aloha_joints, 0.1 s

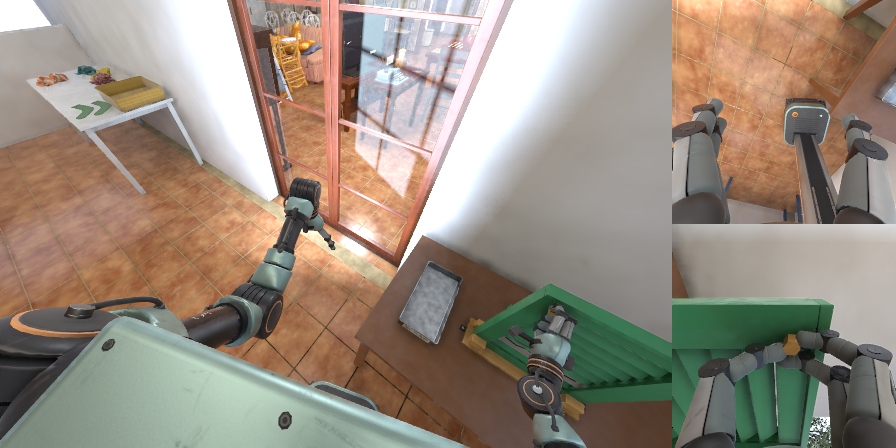R joints -26 28 99 -95 -31 123, 488 -466 380, 93 -36 -1, 2 5 100, 0, tips 0 -6 128, 12 19 131, -12 0 129. L joints 25 0 83 0 -109 90, 545 236 332, 0 0 -100, 0 -100 0, 126, tips 0 75 145, 12 -74 147, -12 -74 147. Torso joints 937. Base. Head 17 50. Camera 128 21 980, 61 19 -77, 29 -96 0
[0.441, -0.001, 1.455, -0.002, -1.896, 1.571, 1.00, 0.000, 0.075, 0.145, 0.012, -0.074, 0.147, -0.012, -0.074, 0.147, -0.448, 0.494, 1.727, -1.666, -0.536, 2.152, 0.00, 0.000, -0.006, 0.128, 0.012, 0.019, 0.131, -0.012, 0.000, 0.129, 0.937, 0.000, 0.000, 0.000, 0.297, 0.871]

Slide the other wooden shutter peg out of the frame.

[0.439, -0.001, 1.460, -0.002, -1.898, 1.571, 1.00, 0.000, 0.075, 0.145, 0.012, -0.074, 0.147, -0.012, -0.074, 0.147, -0.454, 0.486, 1.728, -1.687, -0.538, 2.434, 0.00, 0.000, 0.004, 0.121, 0.012, 0.009, 0.126, -0.012, -0.007, 0.124, 0.937, 0.000, 0.000, 0.000, 0.296, 0.871]
